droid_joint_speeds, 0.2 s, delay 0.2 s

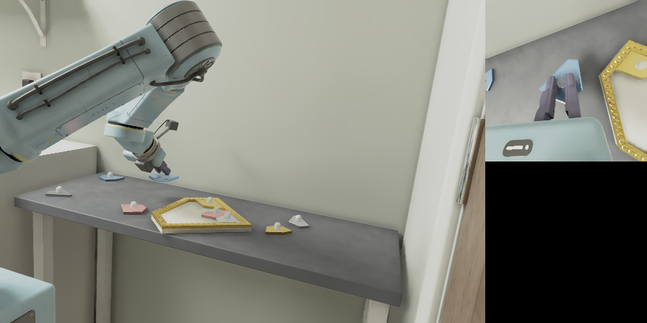R joints 53 55 70 126 -147 62 -91, 604 -48 82, 75 -10 -66, -13 -99 0, 14. Torso joints 424. Camera -265 -555 329, 93 31 -20, 34 -94 9

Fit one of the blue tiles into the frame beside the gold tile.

[0.42, 0.01, -0.03, -0.10, 0.37, -1.14, -0.49, 1.00, 0.000]
